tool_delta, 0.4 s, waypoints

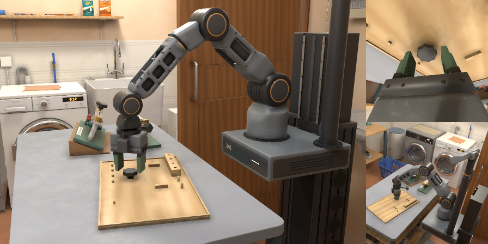R -157 395 1047, 0 100 0, 96 0 -30, 58. Base. Camera 439, 0 24 97, 100 0 0

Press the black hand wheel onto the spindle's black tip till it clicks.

R500500515 B500500500
